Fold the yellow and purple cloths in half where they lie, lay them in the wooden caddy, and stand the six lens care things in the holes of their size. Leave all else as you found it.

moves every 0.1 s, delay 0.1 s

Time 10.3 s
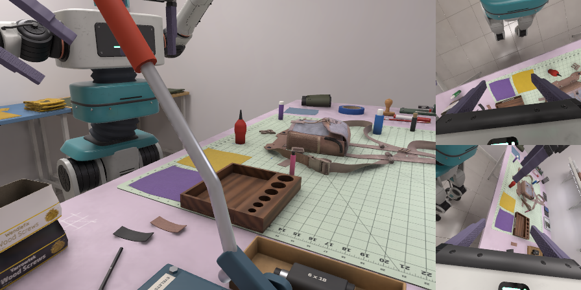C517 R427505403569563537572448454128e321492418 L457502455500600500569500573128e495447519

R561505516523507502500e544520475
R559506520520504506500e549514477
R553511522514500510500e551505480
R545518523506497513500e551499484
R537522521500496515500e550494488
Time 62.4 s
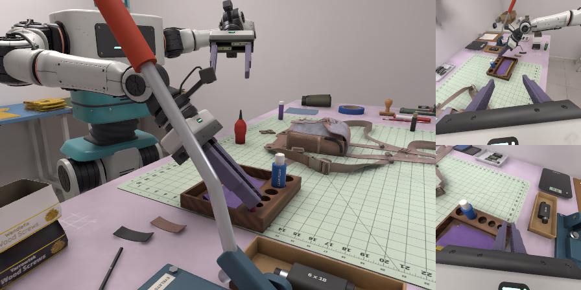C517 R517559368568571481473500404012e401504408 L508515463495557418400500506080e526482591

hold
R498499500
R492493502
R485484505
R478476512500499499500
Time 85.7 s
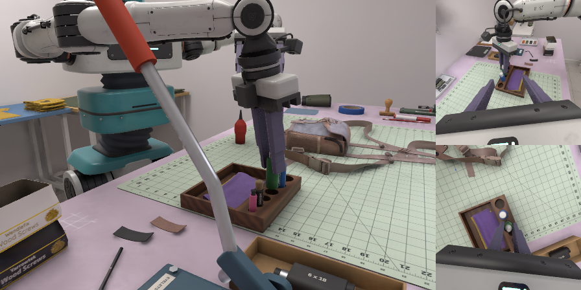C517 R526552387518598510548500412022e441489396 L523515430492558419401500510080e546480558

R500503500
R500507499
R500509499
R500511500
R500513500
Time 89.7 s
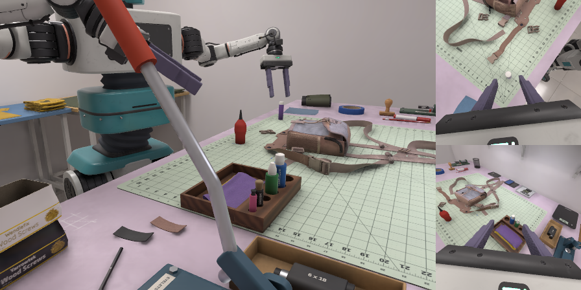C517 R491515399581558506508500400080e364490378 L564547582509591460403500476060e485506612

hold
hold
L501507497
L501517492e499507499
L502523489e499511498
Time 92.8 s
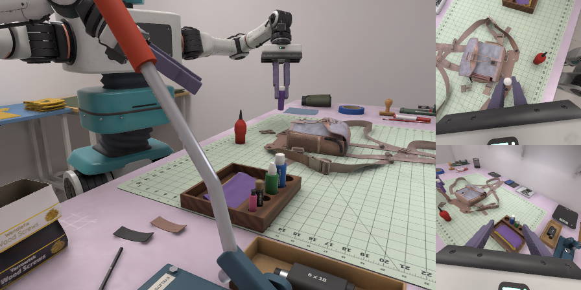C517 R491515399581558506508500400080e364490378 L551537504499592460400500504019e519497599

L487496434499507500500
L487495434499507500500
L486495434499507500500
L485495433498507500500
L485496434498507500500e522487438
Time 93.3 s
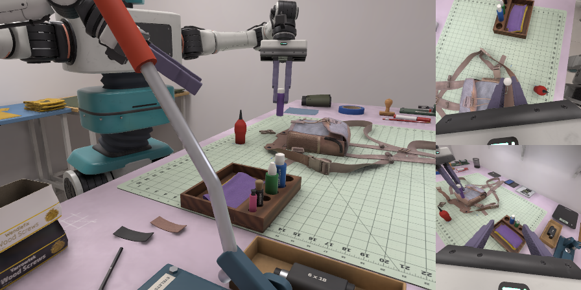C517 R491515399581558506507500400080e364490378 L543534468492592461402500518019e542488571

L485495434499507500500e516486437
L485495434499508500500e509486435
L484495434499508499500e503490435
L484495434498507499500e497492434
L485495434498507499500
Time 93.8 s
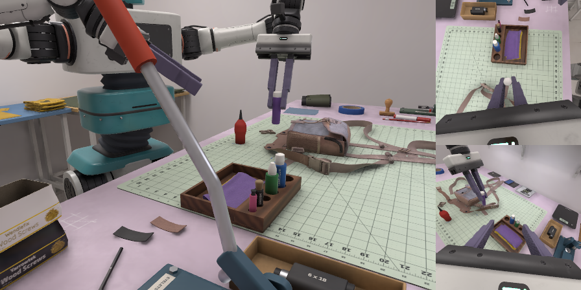C517 R491515399581558506507500400080e364490378 L534532433486592463405499533019e550482535

L485496435499507500500
L485496434499507500500
L485496434498507499500
L487504439498506499500
L489514446499505499500
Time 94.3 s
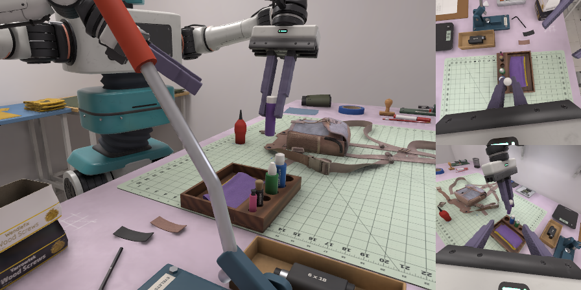C517 R491515399581558506507500400080e364490378 L524531394480592465412498547019e536481492

L492526455499505499500
L495540467498503498500
L499543480498501498500
L501534491
L502521497
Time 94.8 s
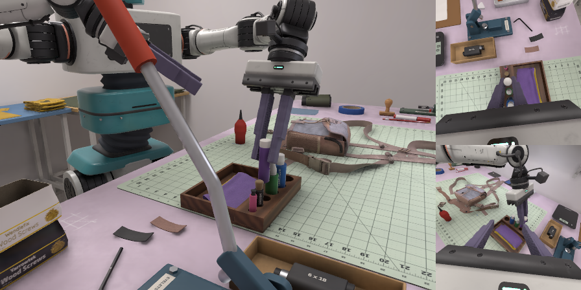C517 R491515399581558506508500400080e364490378 L521547379479591466414499551019e524489477

hold
L501502500500500500500
L501500500
hold
hold
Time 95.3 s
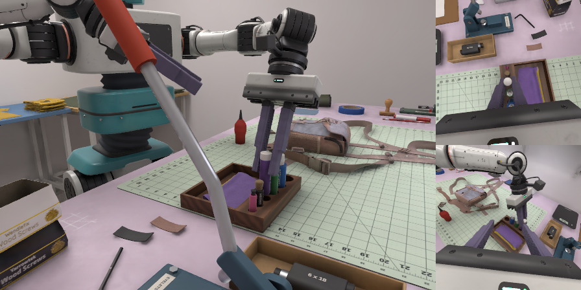C517 R491515399582558506508500400080e364490378 L521551379479591465414500551019e523492477

L500502500
L501504500
L501507500
L501509500
L500511500
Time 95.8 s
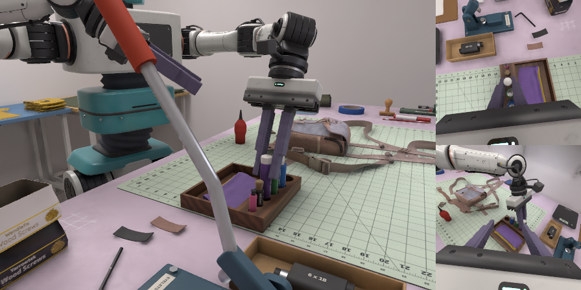C517 R491515399582558506508500400080e364490378 L521554379479591465414500551019e523493477

L500513500
L500512500
L500509500
hold
hold
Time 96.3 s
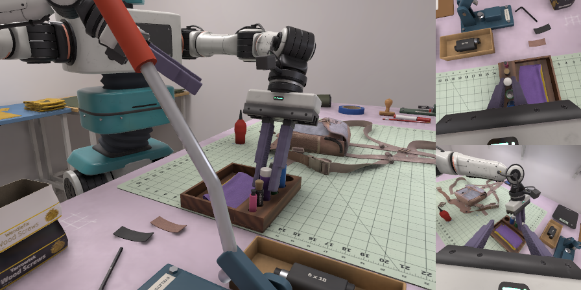C517 R491515399582558506508500400080e364490378 L521559379479591465414500551019e523496477

L500500500
hold
L500500500500500500510
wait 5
L500498501
L503489504
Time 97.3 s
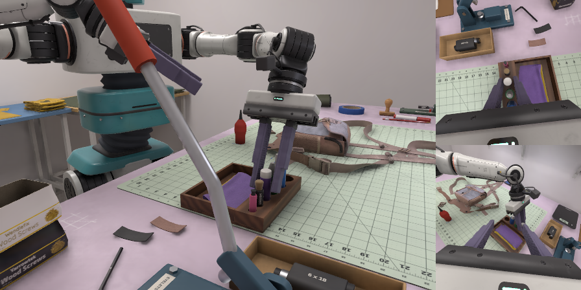C517 R491515399582558506508500400080e364490378 L521559379479591465414500551029e523496477

L505477509500501500540
L506465518500502500540
L505459528501504500529
L503464543502508499500
L500475557503512498500
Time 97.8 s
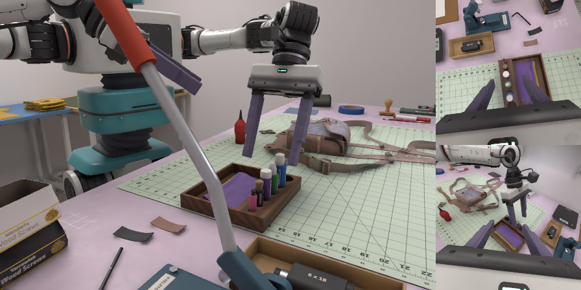C517 R491515399582558506508500400080e364490378 L524545387478592466416500554079e531488484

L499486567504514498500
L498493570504515498500e526493551
L498495571504515498500e521494551
L498496571504515498500
L498497571504515498500
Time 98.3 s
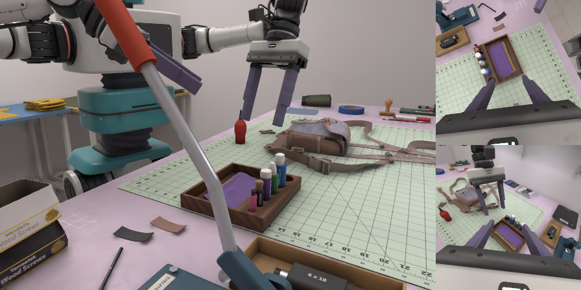C517 R491515399582557506508500400080e364490378 L523536426476594477434501575079e548483518

L499497571504515498500
L499496570503516498500
L499496570503516497500
L499496571503515497500
L499497569503515497500e492503553
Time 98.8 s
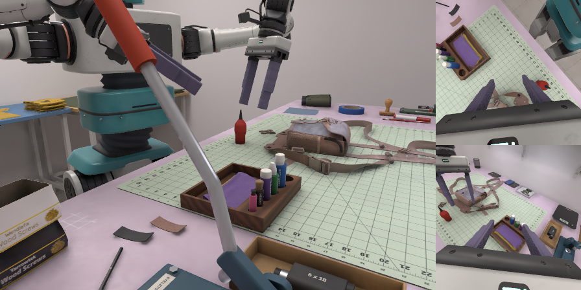C517 R491515399582558506508500400080e364490378 L522534460477596486455502589079e550484542

L499501563503514497500e489504548
L498506553503512498500e487504541
L497514533502507499500e490505526
L496518514502503500500e496506512
L497513504e500505502
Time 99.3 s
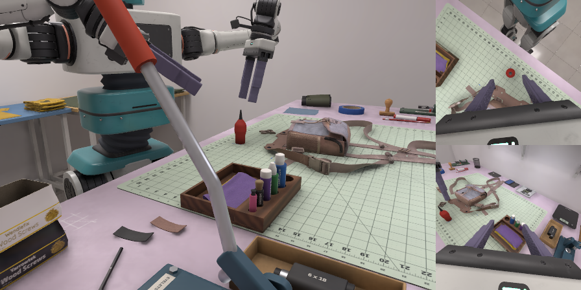C517 R491515399581558506508500400080e364491378 L521537490480598493475501597079e544487567

hold
hold
hold
L498509499
L497519498
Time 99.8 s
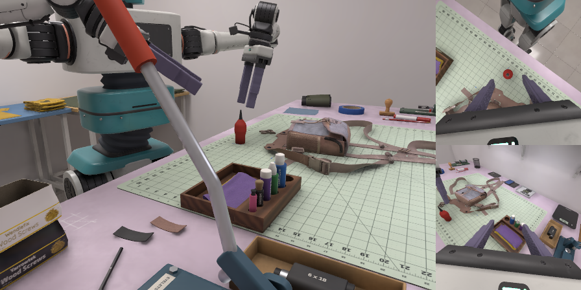C517 R491515399582558506508500400080e364490378 L520540491480598495476500597079e544488567

L495528498
L494532498
L494530498
L495525498
L496519499
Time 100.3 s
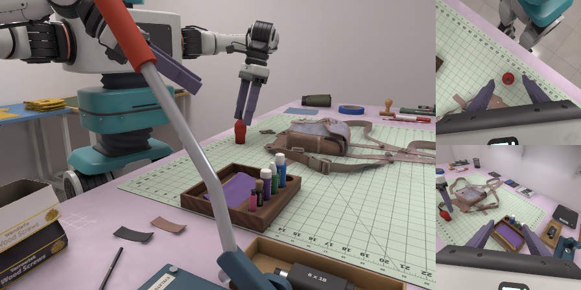C517 R491515399581558506508500400080e364490378 L518554490479598495476499597079e545492567

L497513500499500500496
L499507500
hold
hold
L500500499500500500496
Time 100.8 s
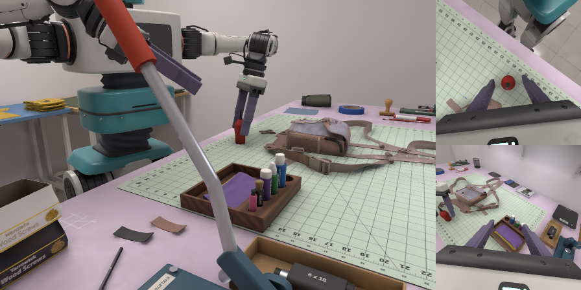C517 R491515399582558506508500400080e364490378 L516561490479598495476500597075e544494567

hold
L500500500500500500496
hold
L500500500500500500496
hold
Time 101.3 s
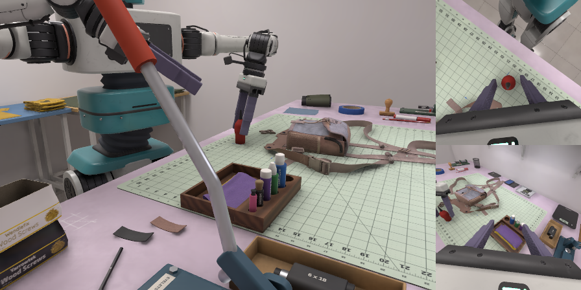C517 R491515399582558506508500400080e364490378 L516561490479598495476500597062e544494567

L500500500500500500496
hold
L500500500500500500496
hold
L500500500500500500496
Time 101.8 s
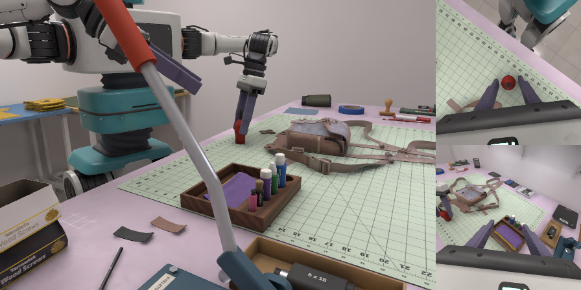C517 R491515399582558506508500400080e364490378 L516561490479598495476500597055e545494567

hold
L500500500500500500496
hold
L500500500500500500496
hold
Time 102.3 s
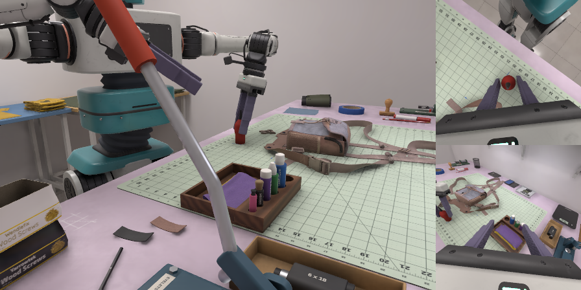C517 R491515399582558506508500400080e364490378 L516561490479598495476500597042e545494567

L500500500500500500496
hold
L500500500500500500496
hold
L500498500500500500496
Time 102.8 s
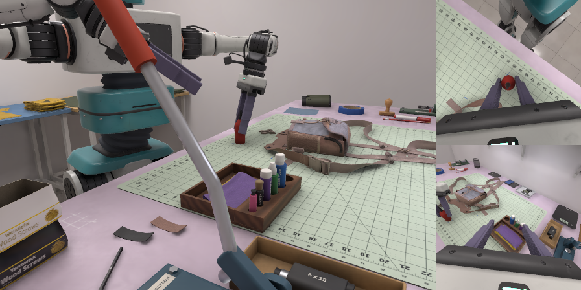C517 R491515399582558506508500400080e364490378 L516561490479598495476500597037e545494567

L501487498
L502477492500499499496
L505478473501495500500e510490472
L509484453501492500496e514488454
L512490440500490500500
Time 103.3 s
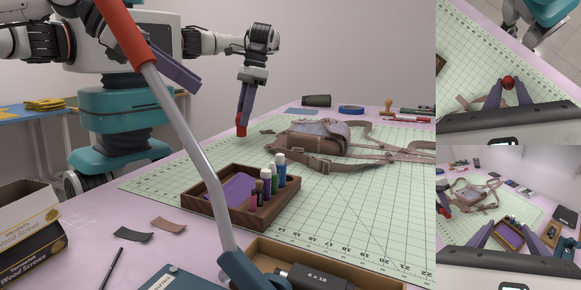C517 R491515399582558506508500400080e364490378 L518553484480598494473500596033e547492561

L513493435500489500496
L514495433499488500500
L514496432499488499496
L515496432499488499500
L515496432498488499506
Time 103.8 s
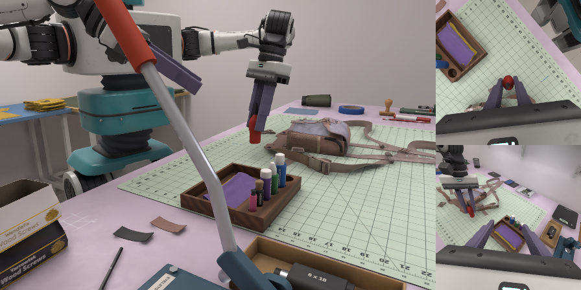C517 R491515399581558506507500400080e364491378 L525549449481598492454498589029e550488529

L515496432498488499500
L514496433499488499500e477495442
L513497437499489499506e472495446
L513500445498491499500
L509510464498494499500
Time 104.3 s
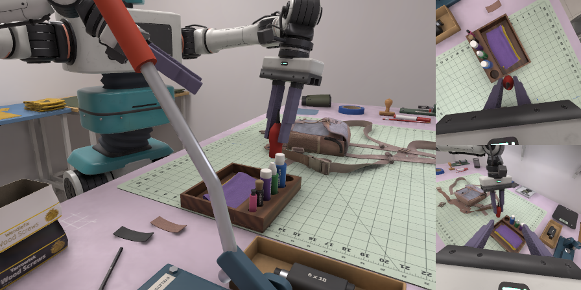C517 R491515399582558506508500400080e364490378 L532546413483598488435498576028e539486496

L505516482499496499500
L504512494
L502504499
L500501500
hold
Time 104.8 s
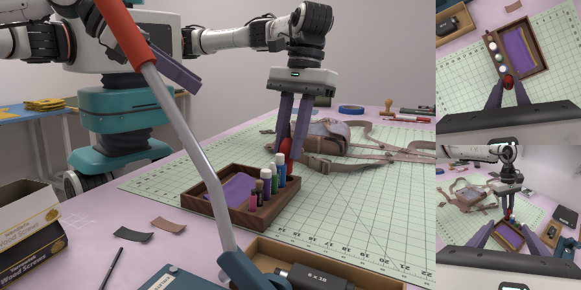C517 R491515399581558506508500400080e364490378 L535551402485598486431500572028e532489486

hold
hold
L499502500
L499504499
L500507500
L500509500
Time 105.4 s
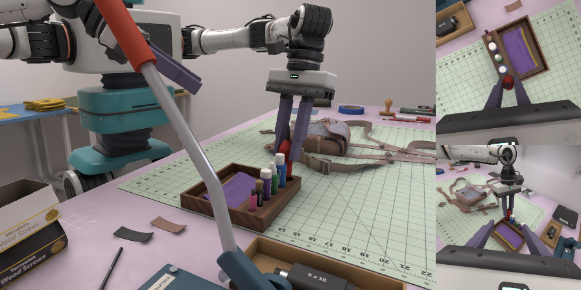C517 R491515399582558506508500400080e364490378 L535553402485598486431500572028e532490486

L500512500
L500513500
L500511500
L501508500
L501505500
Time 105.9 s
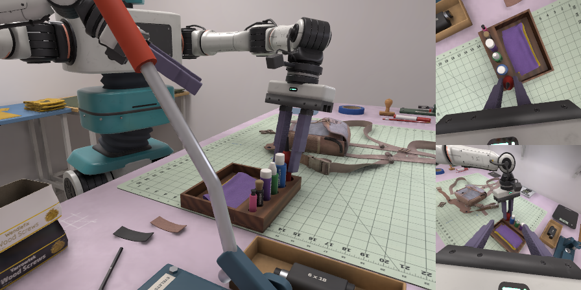C517 R491515399581558506508500400080e364490378 L535559402485598486431500572028e533492486

hold
hold
hold
L500499500500500500520
hold
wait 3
